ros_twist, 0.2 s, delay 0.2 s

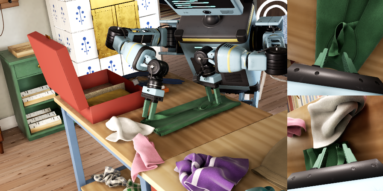R 600 -164 40, 43 -14 -89, -56 -81 -15, 45. L 377 62 37, -1 16 -99, -56 -82 -13, 45. Base. Camera 2024 589 791, -82 -44 -38, -43 90 -11

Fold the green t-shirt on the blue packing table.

right_twist: {linear: {x: 0.026, y: 0.036, z: -0.005}, angular: {x: 0.11, y: -0.07, z: 0.04}}
right_gripper: {position: 0.045}
left_twist: {linear: {x: 0.037, y: 0.052, z: 0.000}, angular: {x: 0.07, y: -0.06, z: 0.00}}
left_gripper: {position: 0.045}
cmd_vel: {linear: {x: 0.000, y: 0.000}, angular: {z: 0.00}}
